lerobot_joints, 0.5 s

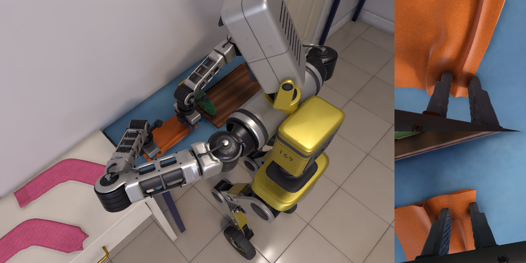R joints 83 -6 -104 84 -97 77 4, 354 107 794, 2 0 -100, -100 2 -2, 25. L joints 97 70 -122 118 80 -66 -43, 358 312 794, 2 0 -100, -100 2 -2, 23. Torso joints 359. Base. Camera -205 489 1796, 43 -32 -84, -69 -72 -8
{"right_j1.pos": 83.0, "right_j2.pos": -6.1, "right_j3.pos": -103.9, "right_j4.pos": 84.4, "right_j5.pos": -96.8, "right_j6.pos": 76.6, "right_j7.pos": 3.7, "right_grip.pos": 22, "left_j1.pos": 97.4, "left_j2.pos": 70.4, "left_j3.pos": -121.7, "left_j4.pos": 117.7, "left_j5.pos": 79.6, "left_j6.pos": -66.4, "left_j7.pos": -42.5, "left_grip.pos": 21, "t1.pos": 359.0, "forward.pos": 0.0, "left.pos": 0.0, "turn_left.pos": 0.0}

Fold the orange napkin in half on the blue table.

{"right_j1.pos": 83.0, "right_j2.pos": -6.0, "right_j3.pos": -103.9, "right_j4.pos": 83.3, "right_j5.pos": -96.7, "right_j6.pos": 76.4, "right_j7.pos": 2.5, "right_grip.pos": 28, "left_j1.pos": 97.8, "left_j2.pos": 69.1, "left_j3.pos": -122.1, "left_j4.pos": 116.0, "left_j5.pos": 80.5, "left_j6.pos": -65.8, "left_j7.pos": -43.3, "left_grip.pos": 28, "t1.pos": 358.8, "forward.pos": 0.0, "left.pos": 0.0, "turn_left.pos": 0.0}
